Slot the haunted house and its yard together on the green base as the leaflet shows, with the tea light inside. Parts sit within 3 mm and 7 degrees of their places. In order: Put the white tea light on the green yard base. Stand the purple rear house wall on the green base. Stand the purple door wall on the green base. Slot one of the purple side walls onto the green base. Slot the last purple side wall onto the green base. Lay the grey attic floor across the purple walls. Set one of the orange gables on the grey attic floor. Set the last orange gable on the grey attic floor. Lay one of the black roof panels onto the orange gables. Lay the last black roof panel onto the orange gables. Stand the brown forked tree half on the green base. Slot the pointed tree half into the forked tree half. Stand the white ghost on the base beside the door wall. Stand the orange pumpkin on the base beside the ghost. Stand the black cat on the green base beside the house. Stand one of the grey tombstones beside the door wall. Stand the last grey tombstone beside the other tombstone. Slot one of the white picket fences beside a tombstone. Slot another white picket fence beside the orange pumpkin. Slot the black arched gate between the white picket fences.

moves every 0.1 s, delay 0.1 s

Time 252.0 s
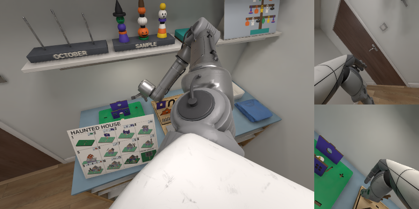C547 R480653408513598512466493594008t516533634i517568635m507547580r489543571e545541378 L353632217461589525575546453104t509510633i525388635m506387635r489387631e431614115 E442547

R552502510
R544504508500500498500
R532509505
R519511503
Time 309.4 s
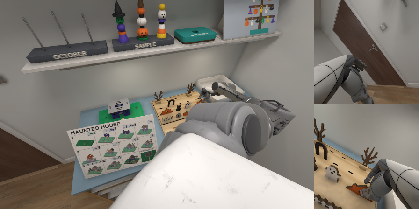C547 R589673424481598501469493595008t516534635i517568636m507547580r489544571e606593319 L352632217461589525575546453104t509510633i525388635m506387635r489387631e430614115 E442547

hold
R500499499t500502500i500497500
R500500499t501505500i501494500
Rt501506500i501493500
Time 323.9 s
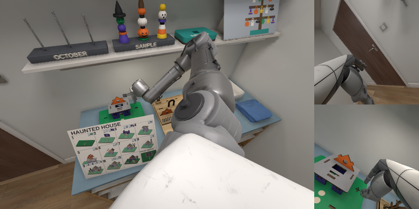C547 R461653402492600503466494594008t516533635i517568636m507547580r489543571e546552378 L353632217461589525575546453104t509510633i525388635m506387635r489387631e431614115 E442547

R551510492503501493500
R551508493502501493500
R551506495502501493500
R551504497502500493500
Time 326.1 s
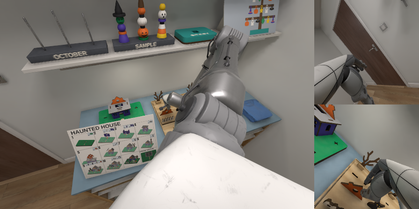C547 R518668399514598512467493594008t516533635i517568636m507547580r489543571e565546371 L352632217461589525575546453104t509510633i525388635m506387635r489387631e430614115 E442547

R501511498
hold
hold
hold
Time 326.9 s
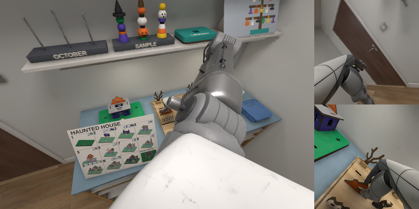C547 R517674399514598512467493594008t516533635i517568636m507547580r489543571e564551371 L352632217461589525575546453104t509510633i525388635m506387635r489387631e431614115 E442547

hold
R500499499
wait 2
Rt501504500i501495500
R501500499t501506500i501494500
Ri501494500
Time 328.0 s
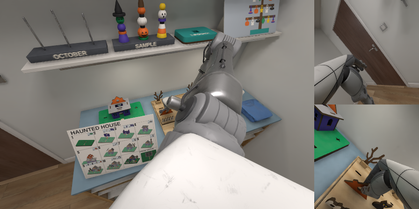C547 R517674399514598512467493594000t517540635i517560637m507547580r489543571e564551372 L352632217461589525575546453104t509510633i525388635m506387635r489387631e430614115 E442547

Rt502518493i504481492m500500497r500500498
Rt504529486i506471485r500500497
R500497499t504532485i505468483m500500496r500500497
R500489499t504531485i503467482m500500497r500500497
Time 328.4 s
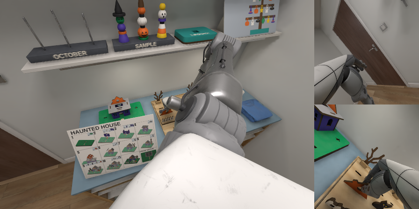C547 R517674399514598512467493594000t517542634i521558636m507547578r489543569e564551372 L352632217461589525575546453104t509510633i525388635m506387635r489387631e430614115 E442547

R499479499t504531485m500500497r500500497
R491471499t504531485i506468483m500500497r500500497
R481467498t504531485m500500497r500501497
R468468498499500500500t504531485m500500497r500501497
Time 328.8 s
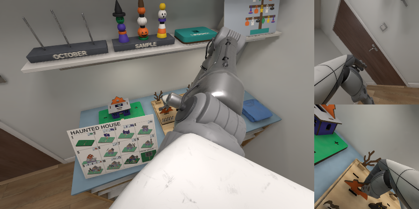C547 R516667399514598512467493594000t517542634i518558636m507547574r489543566e565545370 L352632217461589525575546453104t509510633i525388635m506387635r489387631e430614115 E442547

R459471498t504531485m500500497r500501497
R454474498499499501500t504531485m500500497r500501497
R453477498t504531485m500501497e482502508
R452479498499499500500t504531485r500501499e476504510
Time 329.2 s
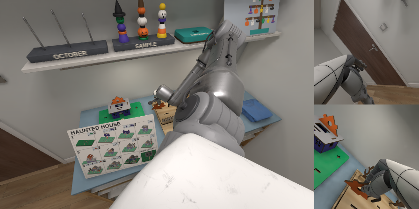C547 R499654399513599511466494594000t517542634i518558636m507547570r489545562e563542372 L352632217461589524575546453104t509510633i525388635m506387635r489387631e431614115 E442547

R450482498498499500500t504531485r500502499
R449485498498500500500t504531485
R449487498497500499500t504531485
R447490497497500498500t504531485
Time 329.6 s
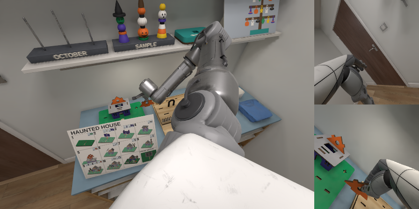C547 R478647399513599508466497594000t517542634i518558636m507548568r489547560e552545376 L352632217461589524575546453104t509510633i525388635m506387635r489387631e431614115 E442547

R447493497497500498500t504531485
R447496497496499498500t504531485e454512508 Le499500500
R447497497496499498500t504531485
R448499497497500498500t504531485
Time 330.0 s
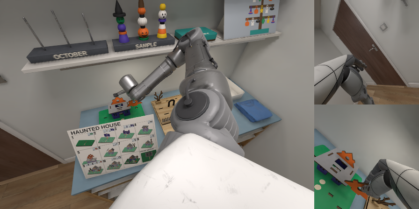C547 R456645397516599502465504594000t517542634i518558636m507548568r489547560e535550380 L353632217461589524575546453104t509510633i525388635m506387635r489387631e431614115 E442547

R450501497497500498500t504531485
R458503497498500499500t504531485
R468504498499500499500t504531485
R483504499t504531485e479505498
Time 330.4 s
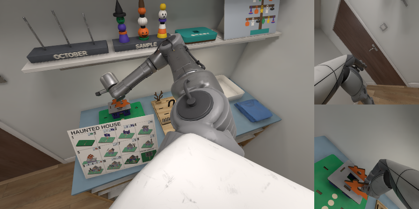C547 R435646396520598497465510593000t517542634i518558636m507548568r489547560e516556380 L353632217461589524575546453104t509510633i525388635m506387635r489387631e432614114 E442547

R495504499t504531485
R500502499500500501500t504531485
Rt504531485
Rt504531485
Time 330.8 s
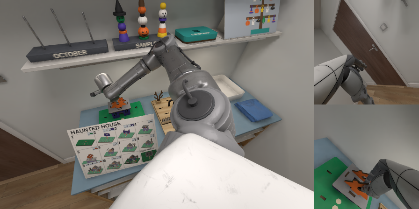C547 R430647396520598497465510593000t517542634i518558636m507548568r489547560e511557380 L353631217461589525575546453104t509510633i525388635m506387635r489387631e431613114 E442547

Rt504531485
Rt504531485
Rt504531485
Rt504531485
Rt504531485
R502499499t504531485
Rt504531485
Rt504531485
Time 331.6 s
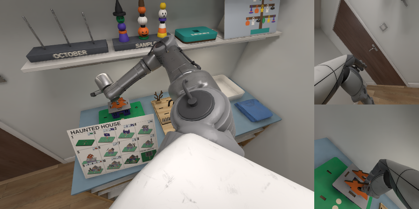C547 R430647396520598496465510593000t517542634i518558636m507548568r489547560e511557380 L353631217461589525575546453104t509510633i525388635m506387635r489387631e431613114 E442547

Rt504531485
Rt504531485
Rt504531485
R502501500500499501500t504531485
R502504500499499503500t504531485
R502505501t504531485
R501505502499500502500t504531485
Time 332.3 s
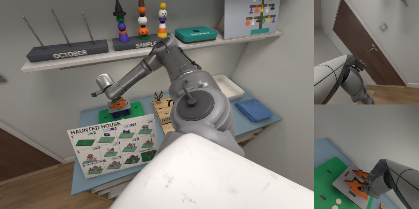C547 R430648396518598496464510593000t517542634i518558636m507548568r489547560e512557380 L353631217461589525575546453104t509510633i525388635m506387635r489387631e431613114 E442547

R500504503t504531485
R500501503t504531485
R500500501503500501500t504531485
R501500498506500502500t504531485
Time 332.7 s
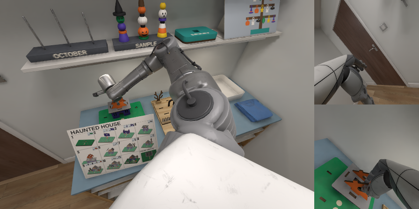C547 R430650398517598495464511593000t517542634i518558636m507548568r489547560e513558380 L353631217461589525575546453104t509510633i525388635m506387635r489387631e431613114 E442547

R502500495508500503500t504531485
R503500494508500503500t504531485
R503501494507500502500t504531485
R503502495506500502500t504531485
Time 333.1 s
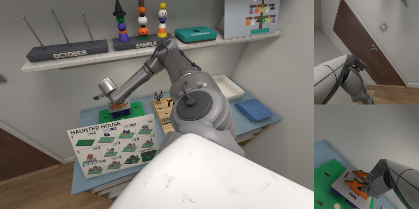C547 R430650397513599505464500593000t517542634i518558636m507548568r489547560e514560380 L353631217461589525575546453104t509510633i525388635m506387635r489387631e431613114 E442547

R502501496t504531485
R501500497501500501500t504531485
Rt504531485
Rt504531485
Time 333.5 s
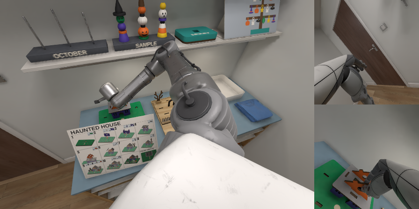C547 R431651395511599511464494593000t517542634i518558636m507548568r489547560e514562380 L353631217461589525575546453104t509510633i525388635m506387635r489387631e431613114 E442547

Rt504531485
Rt504531485
R501499500t504531485
Rt504531485
Rt505531485
R502500498502500501500t505531485
R502501497t505531485
R502502498502500501500t505531485
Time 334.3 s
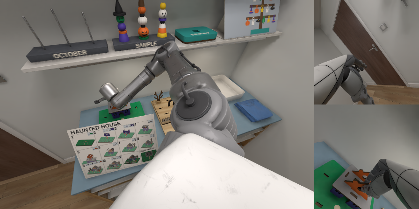C547 R431651395511599512464493593000t517542634i518558636m507548568r489547560e514562379 L353631217461589525575546453104t509510633i525388635m506387635r489387631e431613114 E442547

R501502499t505531485
Rt505531485
Rt505531485
Rt505531485
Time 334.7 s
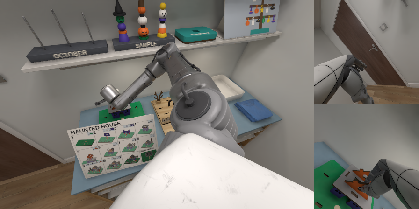C547 R431651395510599513464491593000t517542634i518558636m507548568r489547560e514563380 L353631217461589525575546453104t509510633i525388635m506387635r489387631e431613115 E442547

Rt505531485
Rt503524490i504475489
Rt501508497i501491497
R501499500t500499500i500500499
Ri500500499
Ri500501500
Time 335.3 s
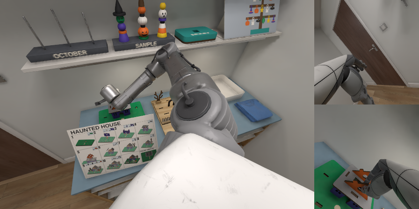C547 R431651395510599513464491593000t517540634i518559636m507548568r489547560e514563379 L353631217461589525575546453104t509510633i525388635m506387635r489387631e431613115 E442547

Rt500500499
R501498499t500498500i500502500
R501497499t499493500i499507499m500500502r500498503
R501495499t498490500i498511499m500497505r500497507
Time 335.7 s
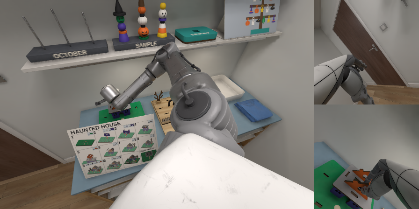C547 R431651395510599513464491593000t517539634i518561636m507548568r489547560e514563379 L353631217461589525575546453104t509510633i525388635m506387635r489387631e431613114 E442547

R500486499t498489500i498511500m500499507r500497507
R500475498500499500500t498490500i499510500m500500504r500499506e503482502
R503463497499497500500t498490500i500510500m500500502r500500505
R507458496498495500500t498490500i500510500m500500502
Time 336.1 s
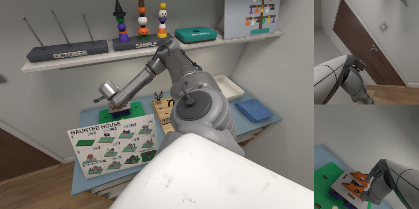C547 R431645394510599513463491592019t515526634i516574635m507547575r489544568e515560380 L353632217461589525575546453104t509510633i525388635m506387635r489387631e431614114 E442547

R515467493497490500500t498489500i500511500r500500502
R521479492497485499500t498489500i500511500m499501505
R525493492497483499500t498489500i500511500
R526502493497483499500t498489500i500511500m500500503
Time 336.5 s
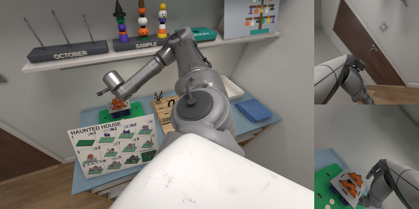C547 R437632392508599512448494585039t512513634i516589635m507547579r489544571e526550381 L353632217461589525575546453104t509510633i525388635m506387635r489387631e431613115 E442547

R526509493497483499500t498489499i500511500
R526513492497483500500t498489499i500511500
R526514491497482500500t498491500i500509500
R527514492497482500500t499495500
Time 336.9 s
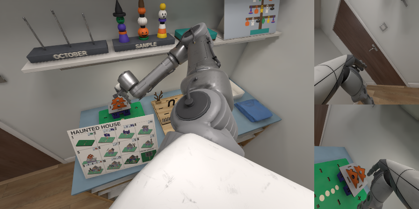C547 R448636389506599510428498570060t510499634i516603636m507547580r489544571e540546379 L353632217461589525575546453104t509510633i525388635m506387635r489387631e431613114 E442547

R526514493497482500500e523491494
R526514493497483500500
R526515493497483500500
R524514493497484501500
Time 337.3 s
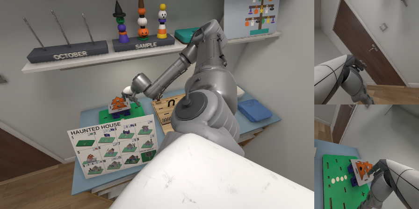C547 R458643386505600508413500549065t510495634i516607635m507547580r489544571e550543376 L352632217461589525575546453104t509510633i525388635m506387635r489387631e431614115 E442547

R515508495498490501500
R507503498
hold
R500500499
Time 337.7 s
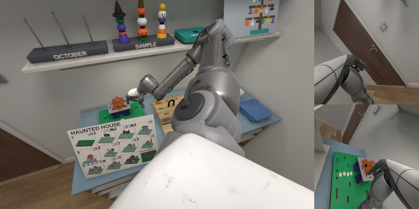C547 R463646384503600507407500538065t510495634i516607635m507547580r489544571e555542374 L352632217461589525575546453104t509510633i525388635m506387635r489387631e431614115 E442547

hold
hold
hold
Re505507499
Re508513498
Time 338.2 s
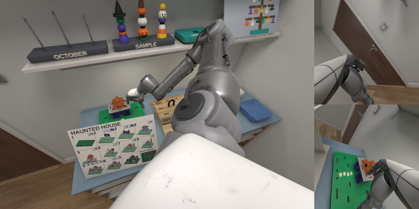C547 R463646384503600506407500538065t510495634i516607635m507547580r489544571e555542374 L352632217461589525575546453104t509510633i525388635m506387635r489387631e431614115 E442547

Re511516497
Re511516497
Re510519496
Re510519496
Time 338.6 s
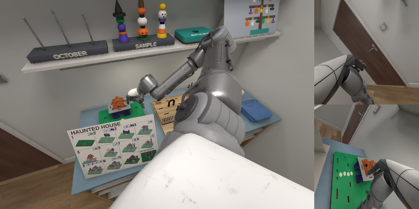C547 R463646384503600506407501538065t510495634i516607635m507547580r489544571e560548373 L352632217461589525575546453104t509510633i525388635m506387635r489387631e431614115 E442547

Re511522495
Re512523494
Re512527493
R500499499e511530492
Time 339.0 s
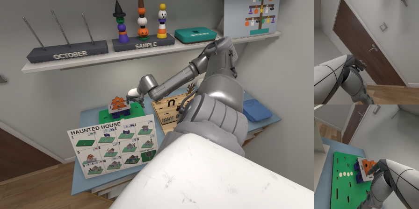C547 R463646384503600506407501538065t510495634i516607635m507547580r489544571e565556371 L352632217461589525575546453104t509510633i525388635m506387635r489387631e431614115 E442547

Re511535490
Re510538488
Re509541486
Re507546483
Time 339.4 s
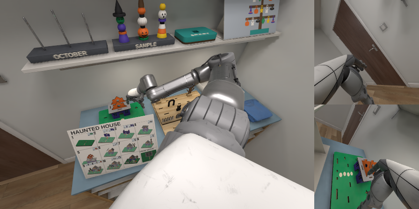C547 R463646384503600506407501538065t510495634i516607635m507547580r489544571e570570367 L352632217461589525575546453104t509510633i525388635m506387635r489387631e431614115 E442547

R500499499e505552479
Re499554477
Re494556474
Re489557471
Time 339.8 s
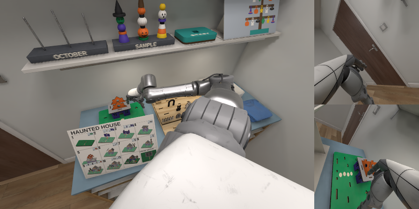C547 R463646384503600506407500538065t510495634i516607635m507547580r489544571e572591358 L352632217461589525575546453104t509510633i525388635m506387635r489387631e431614115 E442547

Re482556469
Re476555468
Re476542474
R499499499
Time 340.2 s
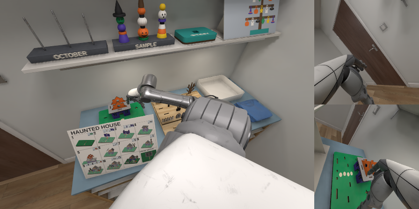C547 R463646384503600505407500538065t510495634i516607635m507547580r489544571e566614345 L352632217461589525575546453104t509510633i525388635m506387635r489387631e431614115 E442547

hold
hold
hold
R514501500500497500500e511497497
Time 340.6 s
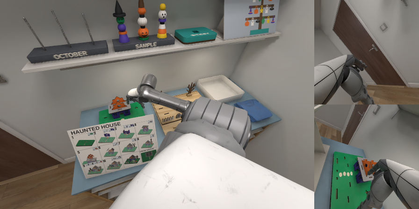C547 R463646384503600506407501538065t510495634i516607635m507547580r489544571e563619342 L352632217461589525575546453104t509510633i525388635m506387635r489387631e431614115 E442547

R529503502500494500500e526491493
R543505504499493500500e538484489
R550507504498492501500
R554509504498491501500
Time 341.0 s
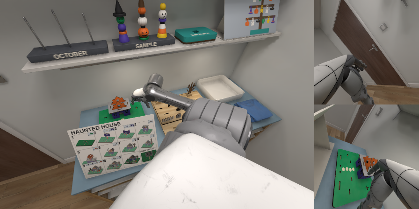C547 R474647385503600506405501531065t510495634i516607635m507547580r489544571e574615339 L353632217461589525575546453104t509510633i525388635m506387635r489387631e431613115 E442547

R554509504498491501500
R553509502498491501500
R553509500498491501500e533476483
R554509498498490501500e529478482
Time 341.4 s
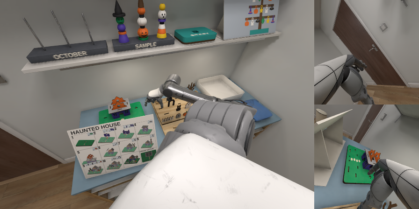C547 R496652387500600503402500518065t510495634i516607635m507547580r489544571e591604332 L352632217461589525575546453104t509510633i525388635m506387635r489387631e430614115 E442547

R554509496498490501500e526479482
R553509495498490501500e522481483
R553509493498490500500e519484483
R554509492499490500500
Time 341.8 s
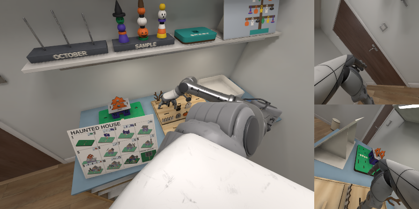C547 R519656386498600501400498503065t510495634i516607635m507547580r489544571e603595323 L352632217461589525575546453104t509510633i525388635m506387635r489387631e430614115 E442547

R554510492499490500500
R553510492499489500500
R553511491499489500500
R553511491499490499500
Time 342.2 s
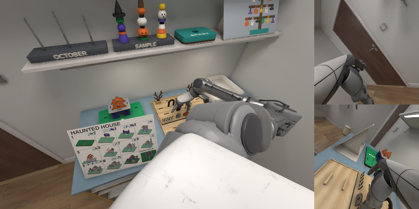C547 R541660383496600500401496488065t510495634i516607635m507547580r489544571e609591316 L352632217461589525575546453104t509510633i525388635m506387635r489387631e430614115 E442547

R552512492499490499500
R550516492499490499500
R546520492500491499500
R533523494500493499500
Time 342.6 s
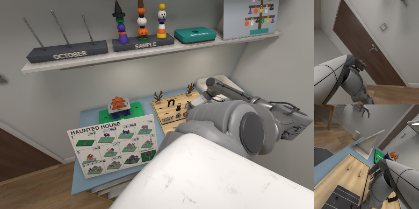C547 R563665379496600499404496474065t510495634i516607635m507547580r489544571e612589311 L352632217461589525575546453104t509510633i525388635m506387635r489387631e430614115 E442547

R518524496
R506518498499498498500
R501510499
R500503500
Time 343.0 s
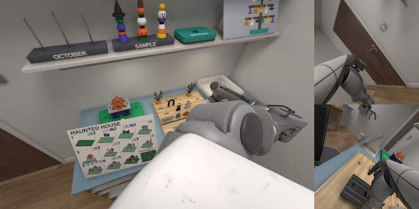C547 R573674378496600499406496467065t510495634i516607635m507547580r489544571e610592312 L352632217461589525575546453104t509510633i525388635m506387635r489387631e430614115 E442547

R500501499
hold
hold
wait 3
R499500499
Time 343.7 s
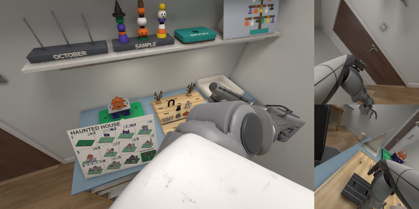C547 R573675378497600499406497467065t510495634i516607635m507547580r489544571e609593312 L352632217461589525575546453104t509510633i525388635m506387635r489387631e430614115 E442547

hold
R499499499
hold
hold
R500508498
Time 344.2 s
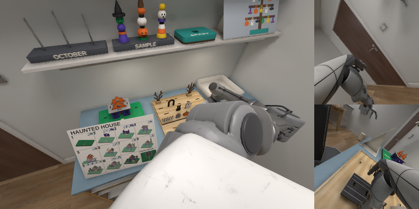C547 R573675378497600499406497467065t510495634i516607635m507547580r489544571e609593312 L352632217461589525575546453104t509510633i525388635m506387635r489387631e430614115 E442547

R500516496500501501500
R501519497
R500516499
R500509499
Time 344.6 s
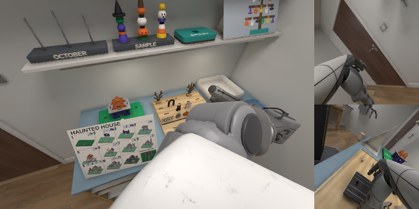C547 R573681377496600498405496468065t510495634i516607635m507547580r489544571e608596312 L352632217461589525575546453104t509510633i525388635m506387635r489387631e430614115 E442547

R500502499
hold
hold
R500500500t500503500i500497500
Rt501505500i500495500
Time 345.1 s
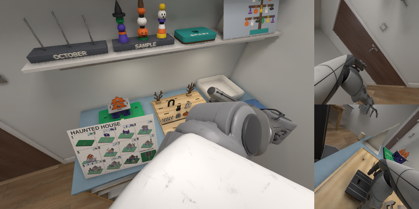C547 R573684377496600499405496468065t510496634i516607636m507547580r489544571e607598312 L352632217461589525575546453104t509510633i525388635m506387635r489387631e430614115 E442547

hold
Rt501504500i500496500
Rt501505500i500496500
Rt501505500i500496500
Rt501505500i500496500
Rt500503500
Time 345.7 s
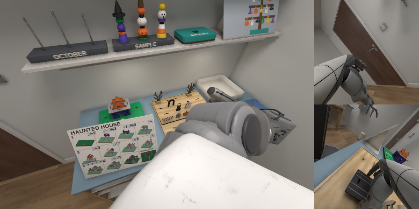C547 R573684377496600499405496468054t511503634i516599635m507547580r489544571e607598312 L352632217461589525575546453104t509510633i525388635m506387635r489387631e430614115 E442547

Rt500509501i500491501m500500497r500500498
Rt500515501i501485501r500500497
Rt500515500m500500496r500500497
Rt500515500i501485500m500500497r500500497
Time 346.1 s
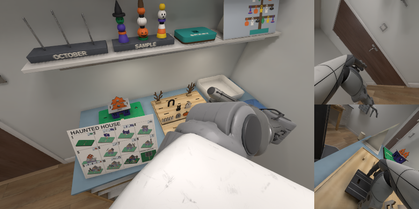C547 R573684377496600499405496468052t511504634i516598636m507547578r489544569e607598312 L352632217461589525575546453104t509510633i525388635m506387635r489387631e430614115 E442547

Rt500515500m500500497r500500497
R500498499t500515500m500500497r500500497
R500489499t500515499m500500497r500500497
R499477499t500515499m500500497r500501497
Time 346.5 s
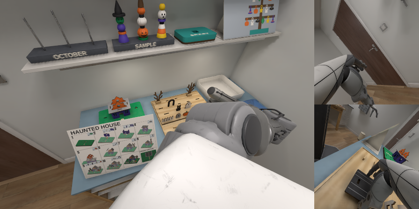C547 R573684377496600499405496468051t511505634i517597636m507547574r489544566e607598312 L352632217461589525575546453104t509510633i525388635m506387635r489387631e430614115 E442547

R493464498t500515500m500500497r500501497
R485457498t500515500m500500497e513476497
R472459497t500515500m500501497r500501498e510478500
R459466497500500500500t500516500i500486500
